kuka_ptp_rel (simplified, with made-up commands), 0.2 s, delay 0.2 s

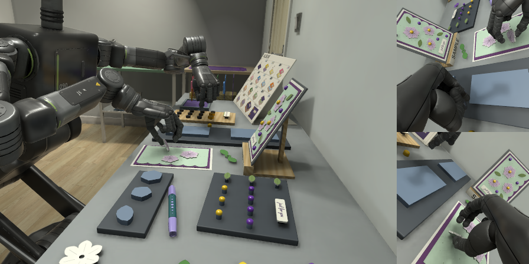R joints 76 44 -77 133 27 -73 64, 467 -63 37, 28 10 -96, 87 41 30, 24, tips 15 28 124, 24 67 125, 7 67 125, -10 40 66, -21 39 59. L joints 86 48 -65 109 80 -70 10, 514 127 93, 0 0 -100, -66 75 0, 0, tips 21 -44 80, 17 -48 124, 7 -44 74, -10 -40 66, -22 -39 60. Torso joints 179. Base. Camera 763 -785 325, -26 91 -32, 96 28 3

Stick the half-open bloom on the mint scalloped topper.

R: PTP_REL {A1 0.14, A2 -0.25, A3 0.10, A4 -0.48, A5 0.22, A6 0.13, A7 -0.21}
R: GRIP(24.4)
